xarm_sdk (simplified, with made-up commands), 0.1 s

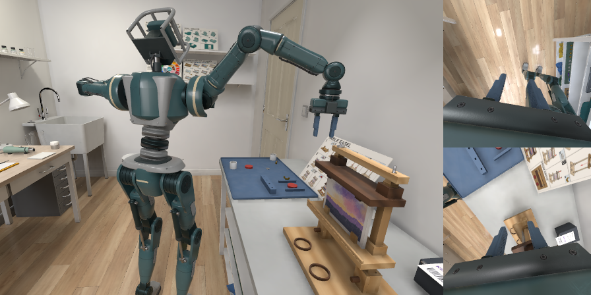R -28 -720 357, 0 0 -100, 18 -98 0, 44. L 330 333 297, -1 0 -100, 0 -100 0, 46. Base. Camera -879 -618 514, 91 30 -28, 32 -95 3
right.set_servo_cartesian([-27.8, -720.2, 356.7, 179.7, -0.2, 10.4])
right.set_gripper_position(338)
left.set_servo_cartesian([329.5, 333.1, 297.1, 180.0, 0.5, -0.2])
left.set_gripper_position(354)
base.move(0.0, 0.0, 0.0)

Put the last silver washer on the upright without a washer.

right.set_servo_cartesian([18.9, -699.6, 342.7, 179.7, -0.2, 6.9])
left.set_servo_cartesian([329.3, 333.3, 296.9, 179.9, 0.5, -0.2])
base.move(-0.1, -0.1, 0.0)
